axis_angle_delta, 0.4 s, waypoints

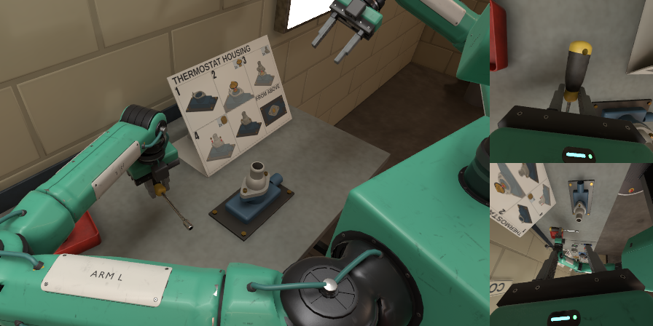R 511 -178 388, 0 70 -71, -93 -26 -26, 56. L 580 241 92, 5 -8 -100, 8 -99 8, 27. Base. Camera -11 444 738, 58 -46 -67, -57 -82 6

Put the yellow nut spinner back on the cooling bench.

right position: 0.1 0.0 0.0; rotation: -0.05 0.81 0.58 0.1
left position: 0.3 1.4 -7.0; rotation: 0.40 0.05 0.91 11.1; gripper: 0.0
base: 0.0 0.0 0.0
